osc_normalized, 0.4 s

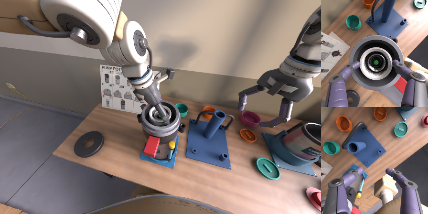R 319 -290 328, 1 0 -100, -87 -50 -1, 54, tips 0 -36 146, 0 35 147. L 354 6 302, 15 -26 -96, -86 -51 0, 76, tips 0 51 146, 0 -42 147. Base. Camera 102 -1 594, 68 1 -73, 1 -100 0

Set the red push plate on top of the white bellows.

[0.000, 0.000, 0.000, 0.000, 0.000, 0.000, 0.13, 0.000, 0.000, 0.000, 0.000, 0.000, 0.000, -0.005, -0.003, 0.057, 0.000, 0.000, 0.000, -0.39, 0.000, 0.000, 0.000, 0.000, -0.051, 0.001, 0.000, 0.000, 0.000]
